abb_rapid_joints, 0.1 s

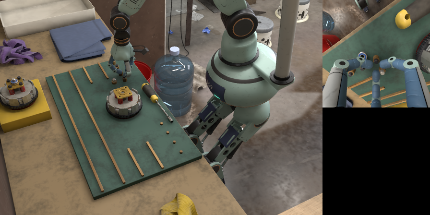R joints 19 22 115 5 34 -52, 395 -144 55, 0 0 -100, 88 48 0, 18, tips 0 -17 132, 15 9 132, -14 8 133. Torso joints 228. Base. Camera 785 989 940, -33 -67 -67, -90 44 0
MoveAbsJ [18.9,21.9,114.6,5.4,34.0,-51.8], vmax, fine, tool0;
g_MoveTo 17.8;
Set_thumb [0.0,-17.0,132.3];
Set_index [14.8,8.6,132.5];
Set_middle [-14.4,8.1,132.8];
Set_torso [227.6];
Set_base [0.0,0.0,0.0];

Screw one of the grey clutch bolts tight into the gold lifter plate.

MoveAbsJ [18.8,23.9,114.9,5.7,31.6,-52.0], vmax, fine, tool0;
g_MoveTo 18.0;
Set_thumb [0.0,-17.3,132.7];
Set_index [14.5,9.0,132.9];
Set_middle [-14.7,8.1,132.9];
